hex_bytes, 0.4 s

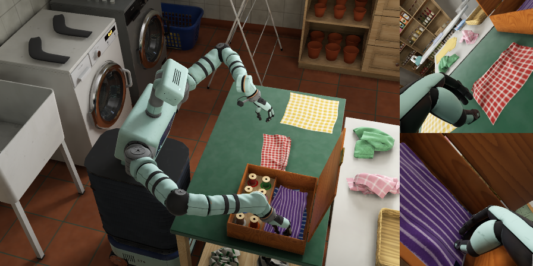R 238 1522 1004, 3 100 0, 95 -2 -31, 10, tips 13 28 105, 17 51 105, 3 50 106. L 222 1428 1556, 0 100 0, -95 0 30, 19, tips 13 -23 104, 18 -55 105, 4 -56 105. Base. Camera 1550, -4 69 72, 100 5 0

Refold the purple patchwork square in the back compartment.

80F7FB80B800800800E09800800800800800800800800800800800800800800800C13800800800800800800800800800800800800
